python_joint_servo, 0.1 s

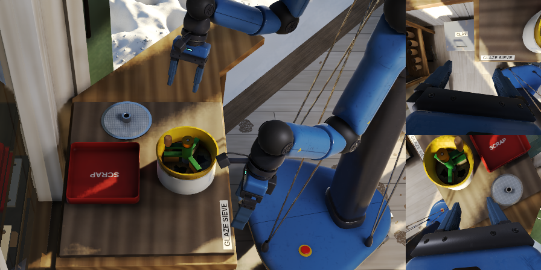R joints -17 13 111 15 -104 142, 520 -21 194, 24 34 -91, 87 -48 5, 60. L joints 27 12 119 2 -114 131, 477 411 213, 27 11 -96, -37 -91 -21, 94. Torso joints 769. Camera 831 1218 1507, -19 -61 -77, -97 23 6
right.servo_j([-0.300, 0.235, 1.935, 0.262, -1.813, 2.475])
right.gripper.move(0.060)
left.servo_j([0.471, 0.213, 2.074, 0.030, -1.989, 2.282])
left.gripper.move(0.094)
torso.move(0.769)

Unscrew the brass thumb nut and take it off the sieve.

right.servo_j([-0.432, 0.344, 1.798, 0.147, -1.859, 2.613])
right.gripper.move(0.043)
left.servo_j([0.472, 0.212, 2.074, 0.031, -1.989, 2.281])
